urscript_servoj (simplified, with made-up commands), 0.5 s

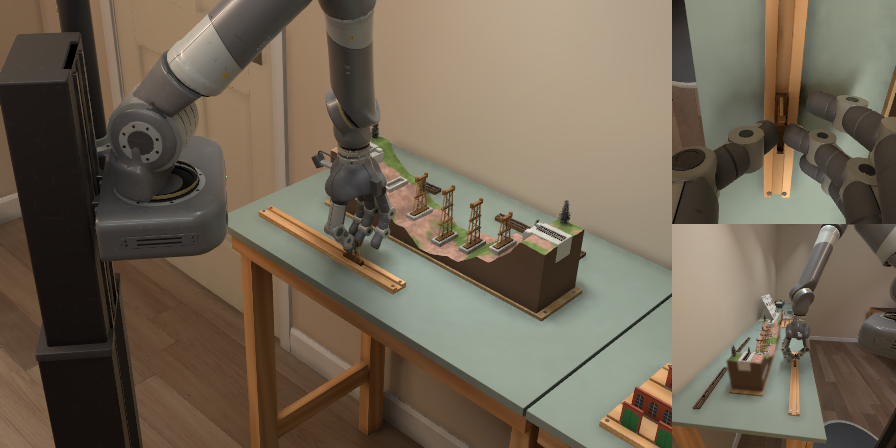R joints 16 38 42 135 -72 31 35, 405 147 61, 3 2 -100, 80 60 3, 1, tips 0 -16 176, 30 27 178, 0 9 177, -30 26 178. Torso joints 883. Base. Camera 170 -1390 1048, 11 84 -52, 99 -12 1
servoj([0.2860, 0.6652, 0.7372, 2.3623, -1.2592, 0.5430, 0.6138])
rq_move(253)
set_thumb([0.000, -0.016, 0.176])
set_index([0.030, 0.027, 0.178])
set_middle([0.000, 0.009, 0.177])
set_ring([-0.030, 0.026, 0.178])
set_torso([0.883])
set_base([0.000, 0.000, 0.0000])

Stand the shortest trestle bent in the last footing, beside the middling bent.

servoj([0.3562, 0.6170, 0.8438, 2.3468, -1.1443, 0.6206, 0.4607])
rq_move(254)
set_thumb([0.000, -0.009, 0.173])
set_middle([0.000, -0.002, 0.172])
set_ring([-0.030, 0.027, 0.178])
set_base([0.000, 0.000, 0.0003])
